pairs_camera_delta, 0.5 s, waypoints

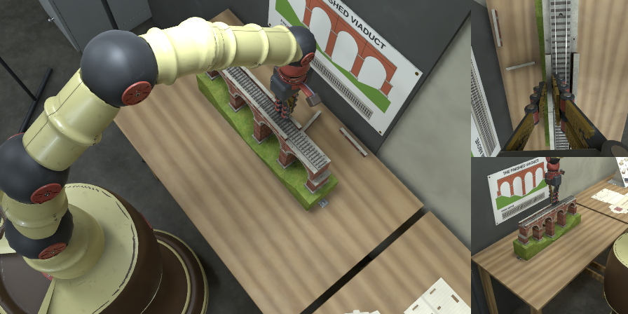R 134 -124 1199, 3 38 92, -79 58 -21, 11. Base. Camera 1298, -3 -38 -93

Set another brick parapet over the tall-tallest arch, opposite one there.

position x=+2 y=-4 z=-8 rotation rx=-0.1 ry=+0.2 rz=+0.7 grip=+6 | base forward=+0 left=+0 turn_left=+0.0
